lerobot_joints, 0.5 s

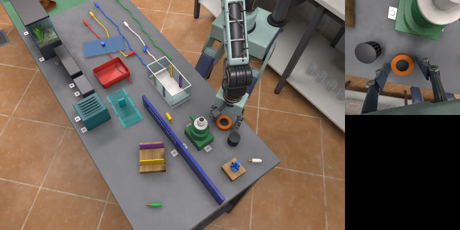R joints 5 35 36 99 -24 55 -146, 494 182 25, -2 0 -100, 11 -99 0, 76. Torso joints 293. Base. Camera 1028 313 963, -41 -29 -86, -56 83 -1
{"j1.pos": 5.4, "j2.pos": 35.0, "j3.pos": 36.0, "j4.pos": 99.3, "j5.pos": -24.2, "j6.pos": 54.6, "j7.pos": -145.9, "grip.pos": 55, "t1.pos": 293.4, "forward.pos": 0.0, "left.pos": 0.0, "turn_left.pos": 0.0}

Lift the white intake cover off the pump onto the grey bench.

{"j1.pos": 7.0, "j2.pos": 29.2, "j3.pos": 37.5, "j4.pos": 101.4, "j5.pos": -23.4, "j6.pos": 53.9, "j7.pos": -146.0, "grip.pos": 55, "t1.pos": 293.4, "forward.pos": 0.0, "left.pos": 0.0, "turn_left.pos": 0.0}
